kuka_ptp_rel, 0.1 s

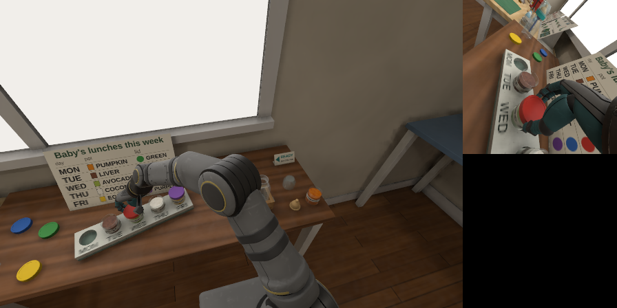R joints -23 43 18 84 20 23 -50, 472 379 75, 0 1 -100, 40 92 1, 50, tips 13 9 105, 21 71 105, 5 71 105. Torso joints 501. Base. Camera 20 140 698, 71 -17 -69, -24 -97 0

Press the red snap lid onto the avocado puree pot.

PTP_REL {A1 0.04, A2 0.33, A3 0.10, A4 0.06, A5 0.01, A6 -0.35, A7 -0.16}
GRIP(34.7)
